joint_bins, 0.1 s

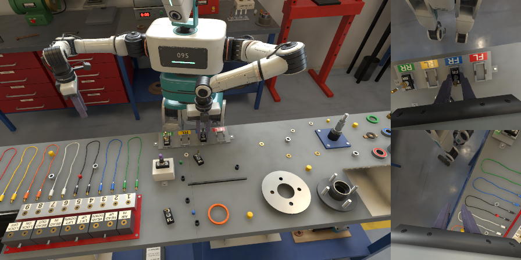R joints 90 82 -70 115 99 -108 96, 358 -404 141, 0 0 -100, 88 48 0, 34. L joints 116 32 -117 127 -79 66 -77, 329 108 35, 0 -2 -100, -26 97 -1, 25. Torso joints 352. Base. Camera 1007 204 797, -67 -13 -73, -16 99 -3

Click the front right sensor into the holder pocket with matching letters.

128 128 128 127 128 128 128 68 129 126 124 127 128 124 128 0 127 128 128 128
